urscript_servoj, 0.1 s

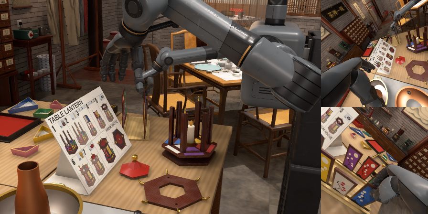R joints 26 71 -36 92 69 -44 7, 622 -406 167, 0 0 -100, 96 26 0, 0, tips 16 40 123, 24 55 124, 6 55 124, -13 41 62. L joints -44 83 71 116 120 -84 -25, 389 447 473, -1 1 -100, -76 65 1, 96, tips 17 13 122, 29 -105 124, 6 -107 124, -18 -107 121. Torso joints 784. Base. Camera 80 1247 712, 25 -91 -33, -96 -28 3
servoj([0.4455, 1.2329, -0.6288, 1.6004, 1.2097, -0.7611, 0.1215]) # right
rq_move(255) # right
set_thumb([0.016, 0.040, 0.123]) # right
set_index([0.024, 0.055, 0.124]) # right
set_middle([0.006, 0.055, 0.124]) # right
set_ring([-0.013, 0.041, 0.062]) # right
servoj([-0.7593, 1.4557, 1.2342, 2.0161, 2.0878, -1.4645, -0.4404]) # left
rq_move(0) # left
set_thumb([0.017, 0.013, 0.122]) # left
set_index([0.029, -0.105, 0.124]) # left
set_middle([0.006, -0.107, 0.124]) # left
set_ring([-0.018, -0.107, 0.121]) # left
set_torso([0.784])
set_base([0.000, 0.000, 0.0000])

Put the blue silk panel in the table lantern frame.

servoj([0.4445, 1.2441, -0.6223, 1.6150, 1.2123, -0.7691, 0.1305]) # right
set_thumb([0.023, 0.074, 0.103]) # right
set_index([0.023, 0.036, 0.115]) # right
set_middle([0.006, 0.037, 0.114]) # right
set_ring([-0.013, 0.041, 0.059]) # right
servoj([-0.7594, 1.4547, 1.2347, 2.0167, 2.0876, -1.4648, -0.4406]) # left
set_index([0.029, -0.106, 0.124]) # left
set_middle([0.006, -0.106, 0.125]) # left
set_base([0.000, 0.000, -0.0002])
